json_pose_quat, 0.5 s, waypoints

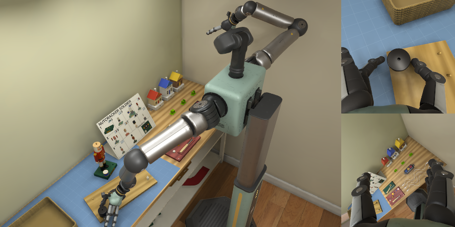R 401 -481 630, 63 -12 -77, -58 -73 -36, 126, tips 0 -75 145, 23 74 147, 0 74 147, -23 74 147. L 431 638 48, 34 62 -70, 87 -48 -1, 60, tips 0 40 145, 23 -102 129, 0 -38 146, -23 -102 129. Base. Camera -367 1024 1366, 48 -60 -64, -80 -60 -4
{"right": {"position": [0.401, -0.481, 0.630], "rotation": [0.071, -0.869, 0.360, -0.333], "gripper": 0.126, "thumb": [0.000, -0.075, 0.145], "index": [0.023, 0.074, 0.147], "middle": [0.000, 0.074, 0.147], "ring": [-0.023, 0.074, 0.147]}, "left": {"position": [0.431, 0.638, 0.048], "rotation": [0.198, -0.796, -0.467, -0.329], "gripper": 0.060, "thumb": [0.000, 0.040, 0.145], "index": [0.023, -0.102, 0.129], "middle": [0.000, -0.038, 0.146], "ring": [-0.023, -0.102, 0.129]}, "base": [0.000, 0.000, 0.000]}

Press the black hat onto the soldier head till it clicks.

{"left": {"position": [0.432, 0.639, 0.048], "gripper": 0.044, "thumb": [0.000, 0.031, 0.145], "index": [0.023, -0.102, 0.130], "middle": [0.000, -0.029, 0.147], "ring": [-0.023, -0.102, 0.130]}}
